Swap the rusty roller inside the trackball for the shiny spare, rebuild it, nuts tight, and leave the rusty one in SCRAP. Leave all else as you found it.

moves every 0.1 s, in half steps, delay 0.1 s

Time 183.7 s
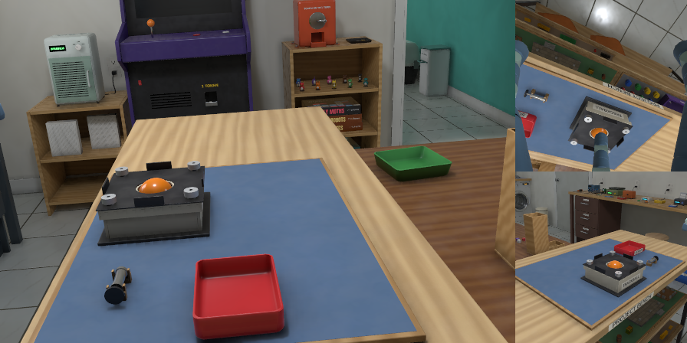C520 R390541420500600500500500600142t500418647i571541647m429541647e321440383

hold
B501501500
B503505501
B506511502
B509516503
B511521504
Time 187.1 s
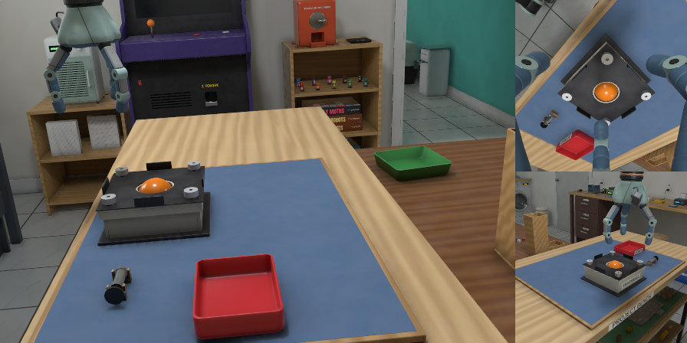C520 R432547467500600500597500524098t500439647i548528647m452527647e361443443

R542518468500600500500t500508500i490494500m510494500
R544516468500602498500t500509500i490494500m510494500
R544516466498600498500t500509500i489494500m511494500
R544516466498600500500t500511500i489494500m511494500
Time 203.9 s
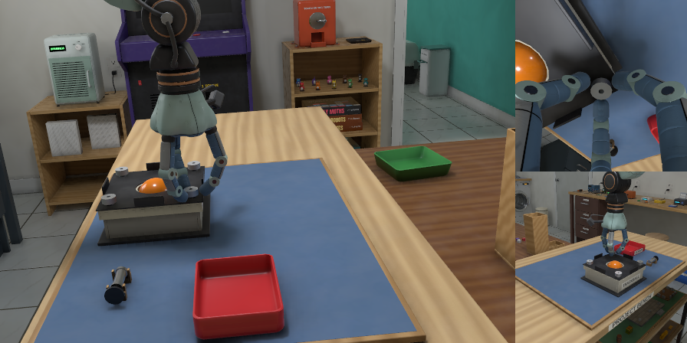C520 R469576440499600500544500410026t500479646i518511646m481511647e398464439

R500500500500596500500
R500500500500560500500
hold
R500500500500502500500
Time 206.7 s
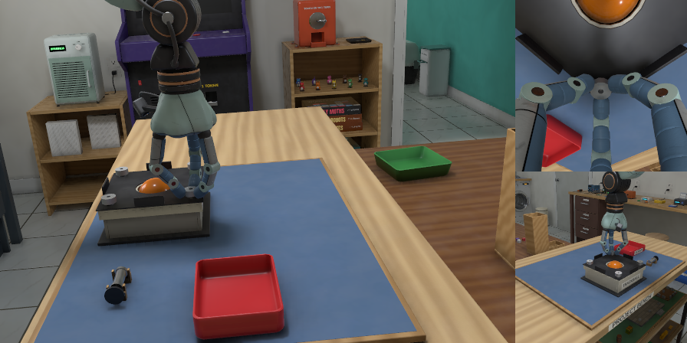C520 R469576440499600499587501549016t500484646i513509646m486508646e398464439

R498500498502396500500
R500498498500398500500
R500498500500398500500
R500500500500396500500
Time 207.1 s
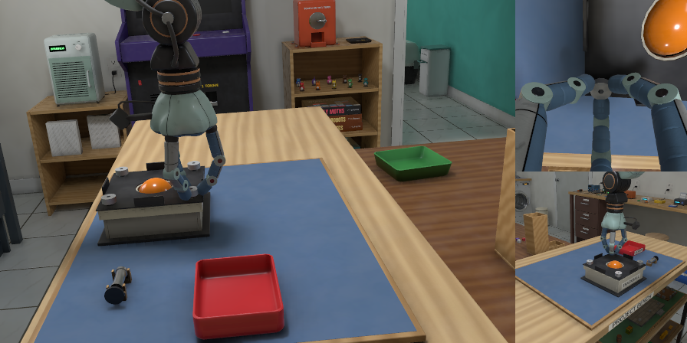C520 R469576440499600500527500596016t500484646i513509646m486508646e398464439

R500500498500396500500i492492495
R500498498500396500500
R500498500500396500500
R500500500502396500500
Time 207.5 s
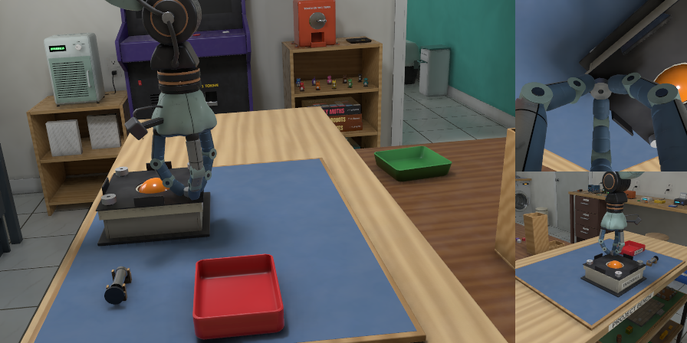C520 R469576440499600499451500587016t500484646i513509646m486508646e398464439

R500498498502396500500
R500498498500404500500
R500500500500440500500
R500500500500480500500
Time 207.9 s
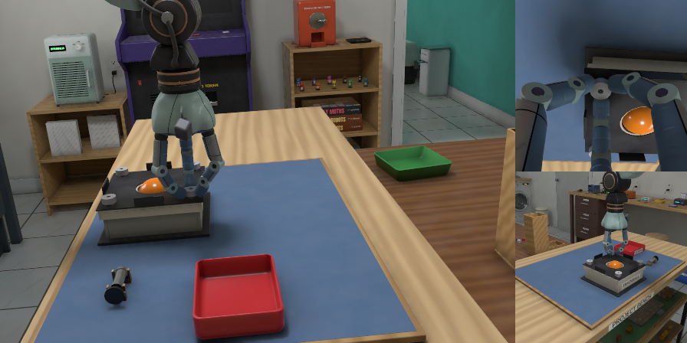C520 R469576440499600500404499529016t500484646i513508646m486508646e398464439

Rt500506496i494493496m508495495
R500498500500500500500t500505497i496494497m507495496
hold
Rt500504498i496496498m505497498
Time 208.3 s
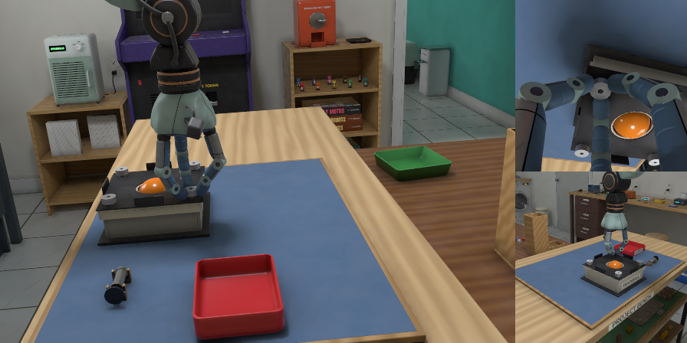C520 R469576440499600500402499520016t500483646i514508646m486508646e398464439

R502498500500502500500t500502499i498499499m502499499
R502498500500510500500t500499500i501501500m499501500
R500500500500546500500t500497500i502501500m498501500
R500500500500584500500
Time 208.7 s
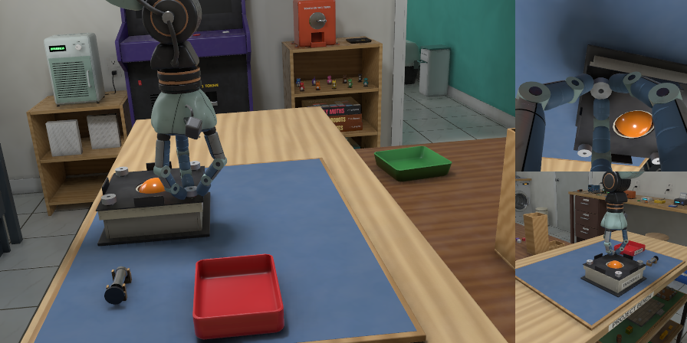C520 R469576440499600500404499528019t500482646i515509647m485509647e398464439

R500500500498600500500
R500500500498602500500i502501500m498501500
R500500500500604500500
R500500500500604500500
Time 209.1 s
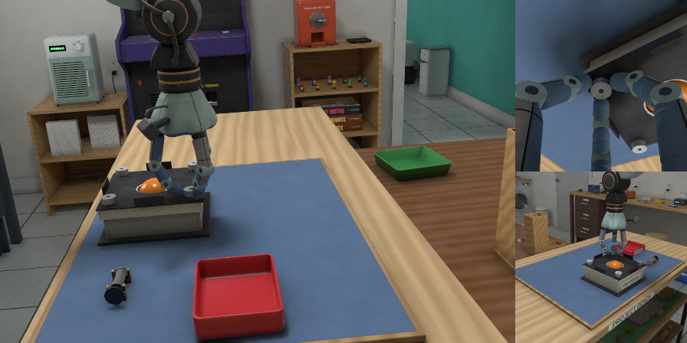C520 R469576440499600499448500586023t500480646i517510646m483510646e398464439

R500500500500604500500
R500500500500602500500t500499501
R500500500498602500500
R500500500498602500500
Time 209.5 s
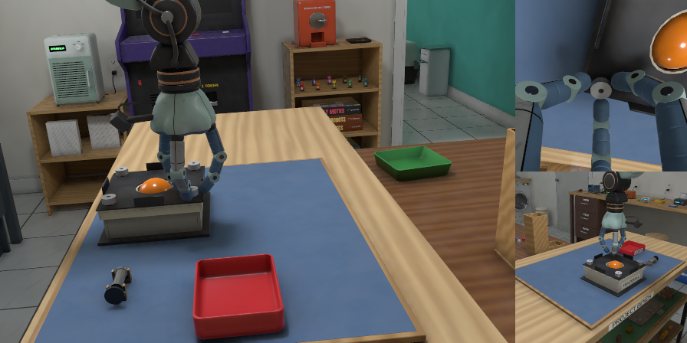C520 R469576440499600500523500597025t500479646i518510646m482510647e398464439

R500500500500604500500
R500500500500604500500
R500500500500604500500
R500500500500602500500
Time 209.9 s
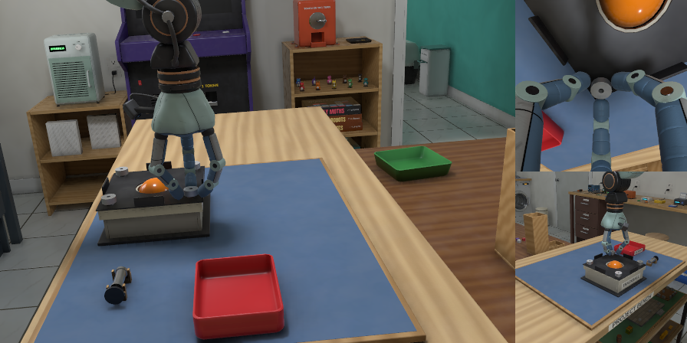C520 R469576440499600499586501552025t500479647i518510646m482510647e398464439

R500500500500602500500
R500500500500602500500
R500500500500604500500
R500500498500602500500
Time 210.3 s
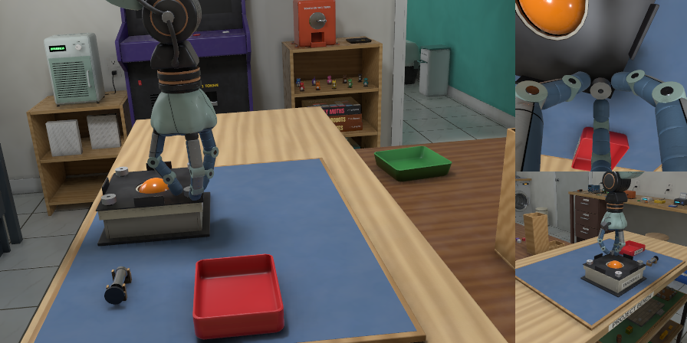C520 R469576440499600500597501477025t500479647i518510646m482510647e398464439

R500500498498604500500
R500500500498604500500
R500500502500602500500
R500500500500602500500
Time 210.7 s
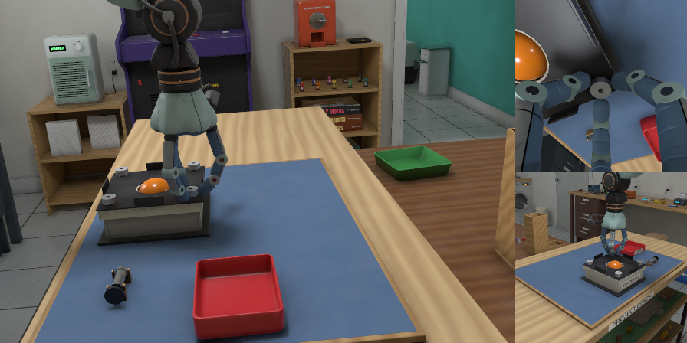C520 R469576440499600499552500415025t500479647i518510646m482510647e398464439

R500500500500602500500
R500500500500596500500
R500500500498560500500
hold
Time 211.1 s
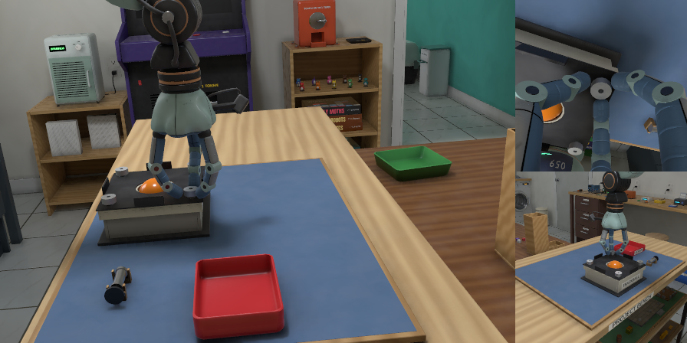C520 R469576440499600500484500401025t500479647i518510646m482510647e398464439

R500500500500502498500
hold
R498500500500500500500
hold
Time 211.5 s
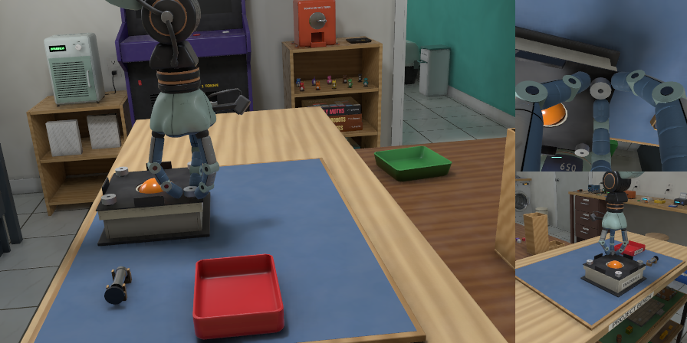C520 R469576440499600499480499402025t500479647i518510646m482510647e397464439

Rt500506500i496498500m504497500
hold
Rt500506500i496498500m504497500
Rt500501500i500499500m502499500
Rt500504498i496497498m504498498
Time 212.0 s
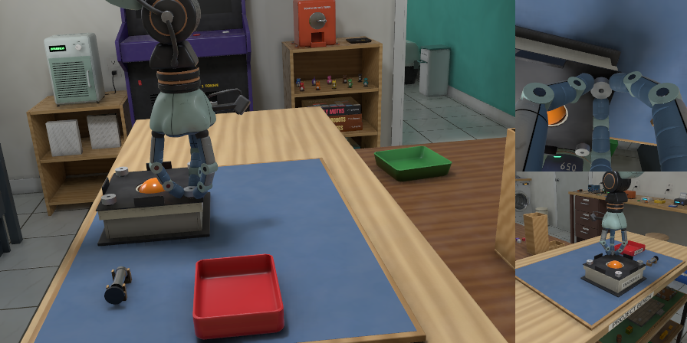C520 R469576440499600499480499402019t500483648i516509647m485509647e397464439

Rt500508496i492495495m509495495
R500502500500494500500t500510495i488493494m511493494
R500500500500456500500
R500500500500418500500i490493495
R500500500500400500500
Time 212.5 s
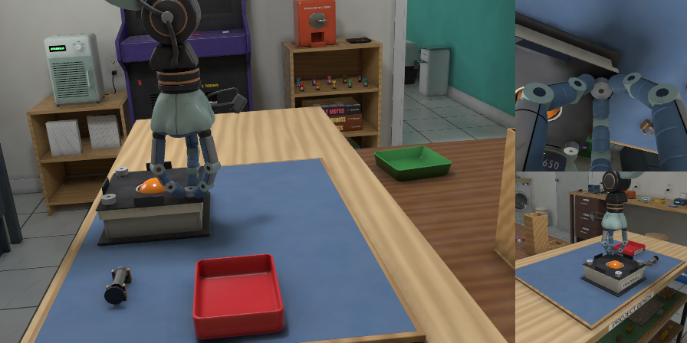C520 R469576440499600499503499400016t500484647i514509646m486508646e397464439

R500500500502396500500
R500500500502396502500
R500500500500398500500
R500500500500396500500
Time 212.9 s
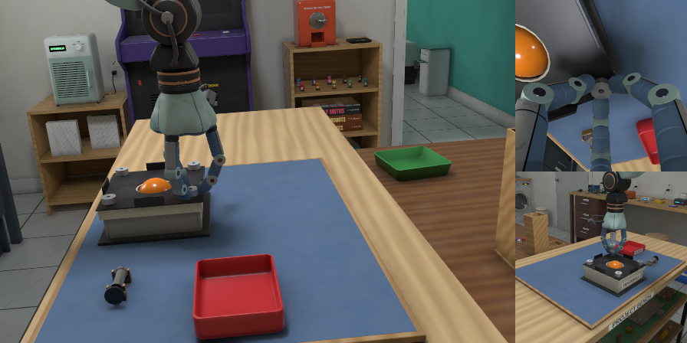C520 R469576440499600500572501431016t500484647i513509646m486508646e398464439

R500500500500396500500
R500500500500396500500
R500500500500396500500i492492495m511495495
R500500500500396500500
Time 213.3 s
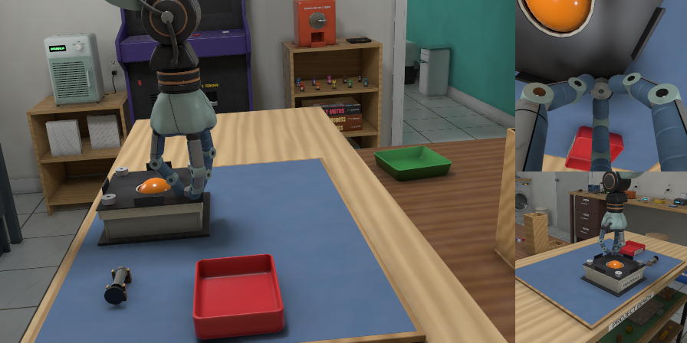C520 R469576440499600499600501502016t500484647i513509646m486508646e398464439

R500500500500398500500
R500500500500398500500
R500500500500396502500
R500500500500396502500
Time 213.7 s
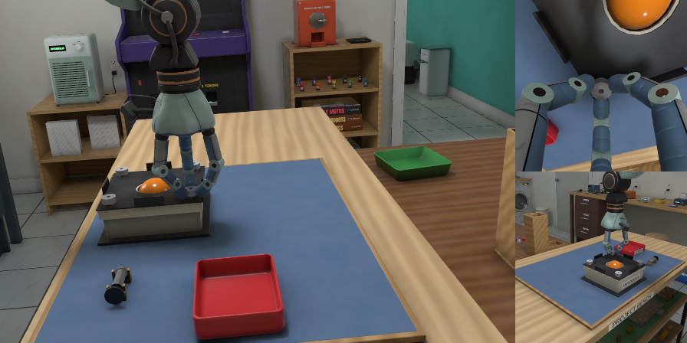C520 R469576440499600499570501572016t500484647i514509646m486508646e397464439

R500500500502396500500
R500500500502396500500
R498500500500396500500
R498500500500398500500i491492495m510493495
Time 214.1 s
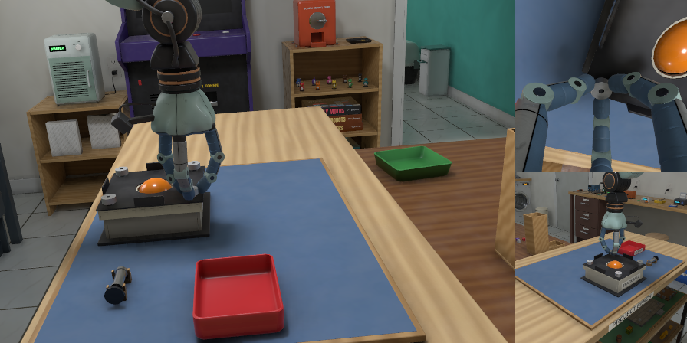C520 R469576440499600500498500600016t500484647i514509646m486508646e398464439

R500500500500396500500
R500500500500396500500
R500500500500398500500
R500500500500396500500
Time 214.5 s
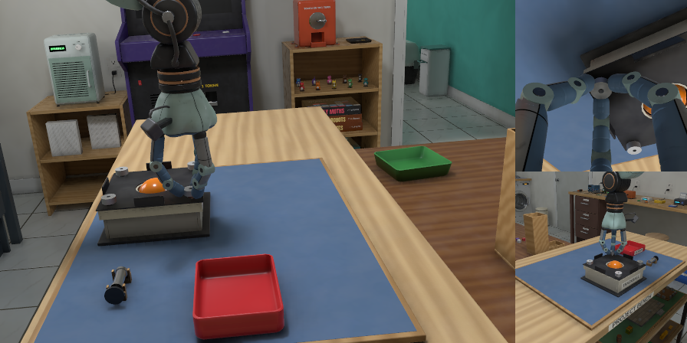C520 R469576440499600500428500570016t500484647i514508646m487508646e398464439

R500500500500402500500
R500496498502440500500
R500494498
R500492500500498500500
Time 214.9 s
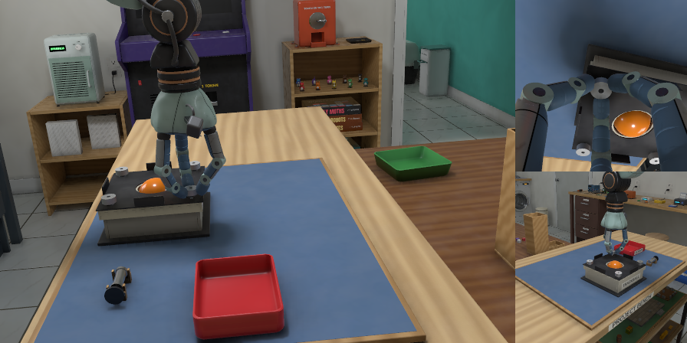C520 R469575440499600500402499520016t500484647i514508646m486508646e397464439

R500492500
hold
hold
hold
R499482496500522500500
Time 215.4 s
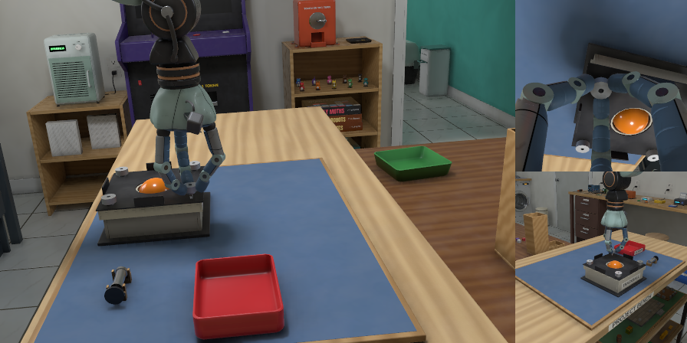C520 R469574440499600500402499520016t500484647i514508646m487508646e397464439

R499466492500546500500
R497468480500568500500m509493494
R498476468500586500500
R497486460498594500500
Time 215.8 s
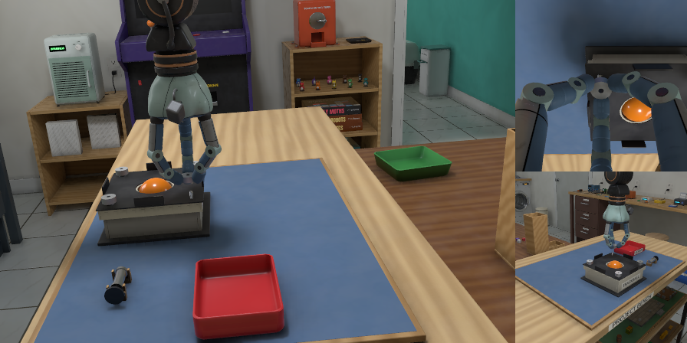C520 R469569438499600500413499550016t500484647i514508646m487508646e395462438

R496494456498596500500
R496498456500596500500
R496502456500596500500
R495510458500598500500
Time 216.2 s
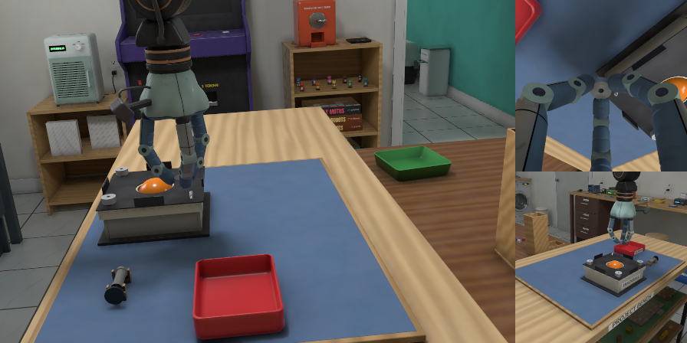C520 R468567429499600500468500595016t500484647i514508646m487508646e393460434

R495516462500598500500
R498524466498596500500m508492496
R498534472498598500500
R498540482500598500500
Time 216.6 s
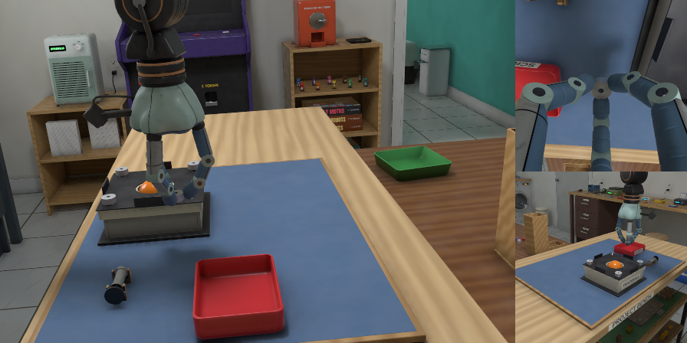C520 R467570420500600500541501591016t500484647i514508646m487508646e394462431

R499542490500598500500
R499544494500598500500
R502544498500596500500
R500544500500594500500
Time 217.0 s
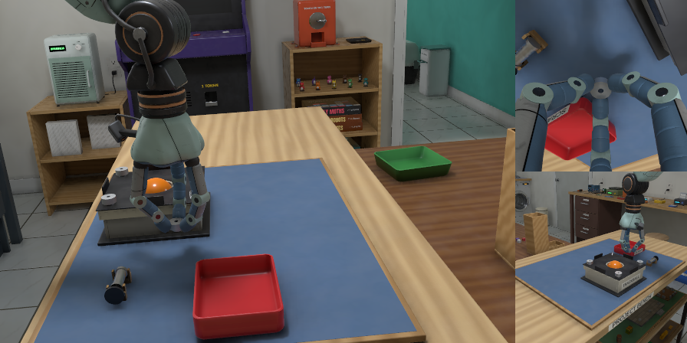C520 R467580417499600500592501539016t500484647i514508646m486507646e398465429

R500542500500584498500
R500536500500550498500
R500528500
R500516500
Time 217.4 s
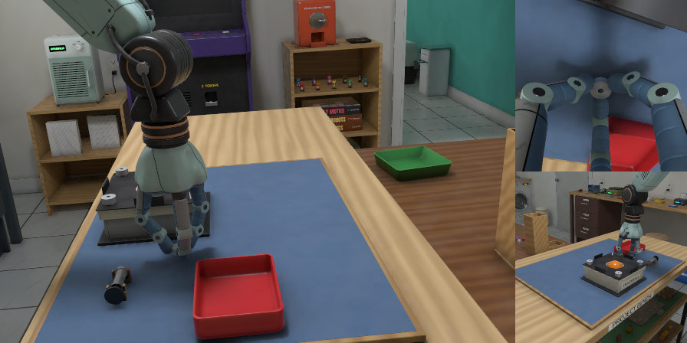C520 R467589417500600500598500483016t500484647i514508646m486507647e402469429

R500504500500500500500
hold
hold
Rt500507497i493495497m507495496
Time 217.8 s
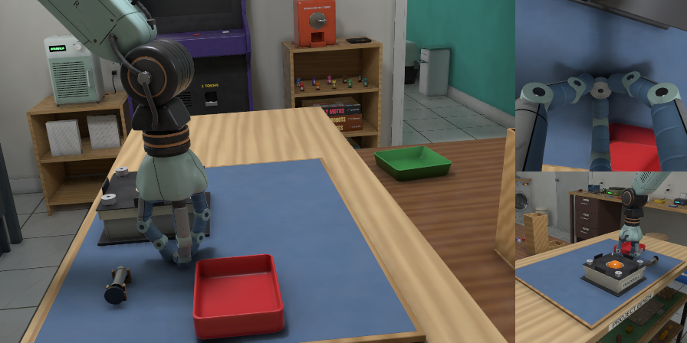C520 R467591417500600500598500482016t500484647i514508646m486507646e403470429

Rt500502499i498498499m502498499
Rt500499500i501500500m499501500
Rt500497500i503502500m497501500
Rt500495500i504502500m496502500
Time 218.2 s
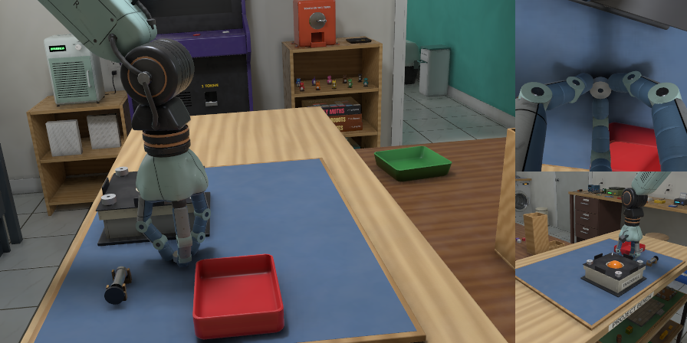C520 R467591417500600500598500482019t500482647i515509647m485508647e403470429

Rt500494500i506504500m494504500
Ri503502500m496503500
Rt500498500
hold
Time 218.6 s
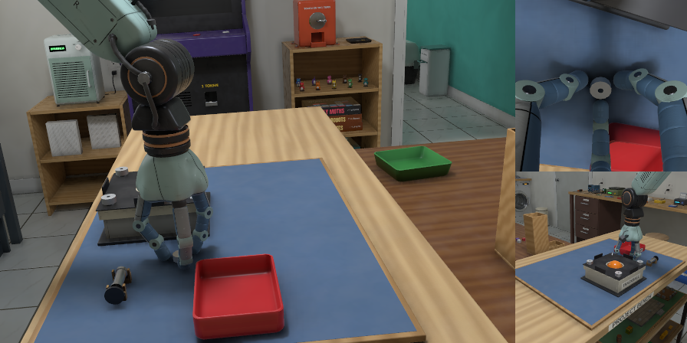C520 R467591417500600500598500482031t500476647i520511646m480511647e403470429

hold
R500478500500508500500
R500454500500520500500
R498440500500552500500
R498436502500586500500
